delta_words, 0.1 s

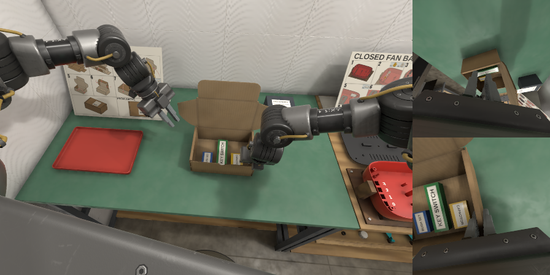R 169 644 363, 4 94 34, 99 0 -10, 10. L -114 526 451, 44 89 -14, 59 -17 79, 17. Base. Head 14 54. Camera 694, 0 81 59, 100 0 0

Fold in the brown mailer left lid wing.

R right 0 tipaway 0 close 4 L left 12 up 9 away 41 tipnear 7 ccw 15 tipright 6 close 3 B500500500 E500500
